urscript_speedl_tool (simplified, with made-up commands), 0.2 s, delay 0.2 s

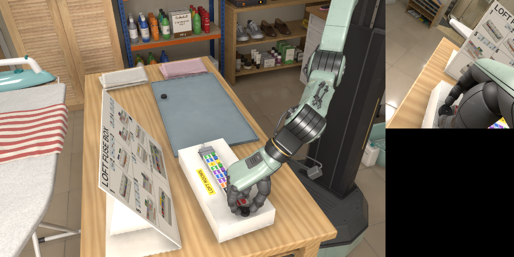R 99 652 547, -4 100 -2, -99 -4 -15, 9, tips 20 36 148, 22 76 150, 8 53 84, -13 49 74. Base. Camera 735, -3 59 81, 100 5 0

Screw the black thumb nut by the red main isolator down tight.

speedl(in_tool([0.001, 0.000, 0.001, 0.01, 0.01, -0.99]), a=5)
rq_move(229)
set_thumb([-0.002, -0.006, 0.002])
set_index([0.000, 0.007, 0.002])
set_middle([0.000, 0.000, 0.000])
set_ring([0.000, 0.000, 0.000])
set_base([0.000, 0.000, 0.00])
